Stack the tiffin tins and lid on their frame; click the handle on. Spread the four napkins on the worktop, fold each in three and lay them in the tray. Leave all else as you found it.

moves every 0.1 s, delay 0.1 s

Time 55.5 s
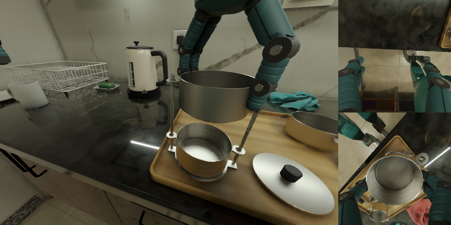C530 R518514291500600499447501585098t500441646i512556647m488557647e585447260 L431501294500600500596500471126t500575645i512426647m488426647e370435251 E518530

R500505500
R500506500
R500506500
R500505500
R500505500
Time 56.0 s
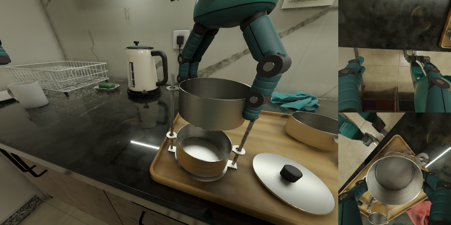C530 R518517291500600499447501585098t500441646i512556647m488557647e585449261 L431501294500600500596500471126t500575645i512426647m488426647e370435251 E518530

R500505500
R500505500
R500505500
R500505500
R500505500
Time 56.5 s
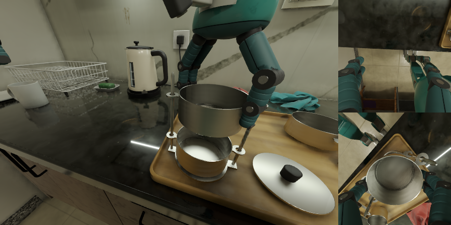C530 R518520291500600499447501585098t500441646i512556647m488557647e585450261 L431501294500600500596500471126t500575645i512426647m488426647e370435251 E518530

R500506500
R500506500
R500505500
R500505500
R499505500
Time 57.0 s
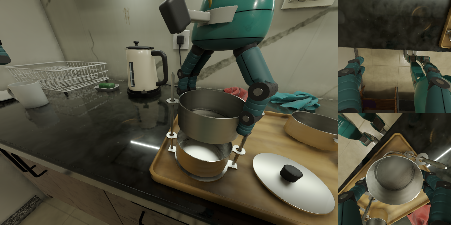C530 R518523292500600499447501585098t500441645i512556647m488557647e585452261 L431501294500600500596500471126t500575645i512426647m488426647e370435251 E518530

R500505500e499499501
R500505500
R500505500
R500505500
R500506500
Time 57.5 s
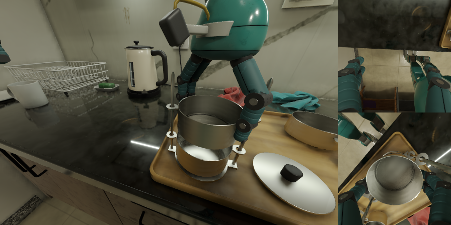C530 R518526291500600499447501585098t500441645i512556647m488557647e584453262 L431501294500600500596500471126t500575645i512426647m488426647e370436251 E518530

R500506500
R500505500
R500505500
R500506500
R500506500
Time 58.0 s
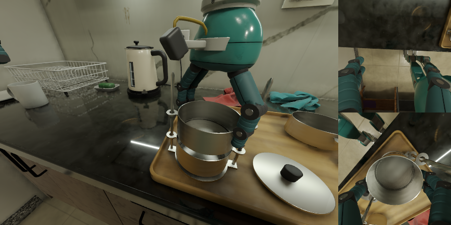C530 R518529291500600499447501585098t500441645i512556647m488557647e584455262 L431501294500600500596500471126t500575645i512426647m488426647e370436251 E518530

R500505500
R500505500
R500505500
R500505500
R500505500
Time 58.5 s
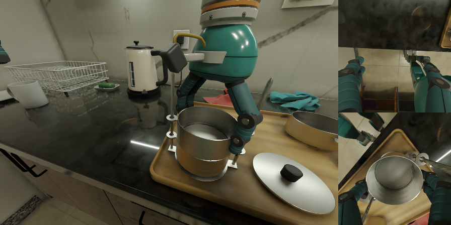C530 R518532291500600499447501585098t500441645i512556647m488557647e584457263 L431501294500600500596500471126t500575645i512426647m488426647e370436251 E518530

R500500500
hold
hold
hold
hold
hold
